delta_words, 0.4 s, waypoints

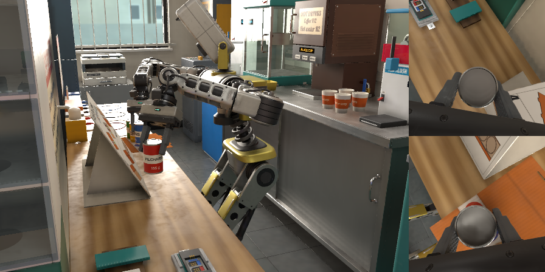R -266 424 1542, 2 90 -43, -100 0 -4, 53. L -145 332 1004, -21 84 -49, -92 0 40, 53. Base. Camera 505, 0 28 96, 100 1 0

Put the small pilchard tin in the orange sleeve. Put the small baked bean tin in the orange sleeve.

R left 13 down 17 away 33 ccw 4 close 9 L left 12 down 1 away 100 ccw 7 close 9 B500500500
